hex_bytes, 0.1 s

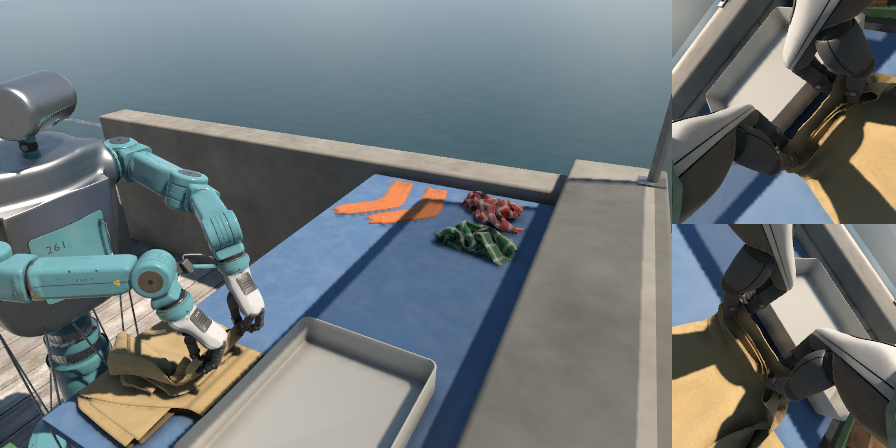R -278 657 701, -28 96 7, 94 29 -17, 0, tips 21 35 125, 21 52 126, 4 46 125. L -220 657 806, -25 95 17, -76 -30 58, 0, tips 14 -36 125, 22 -50 126, 3 -49 125. Base. Camera 752, -1 46 89, 100 3 0

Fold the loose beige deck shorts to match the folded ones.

7FA81381D800800800FFF8008008008008008008008008007F47E781D800800800FFF800800800800800800800800800800800800
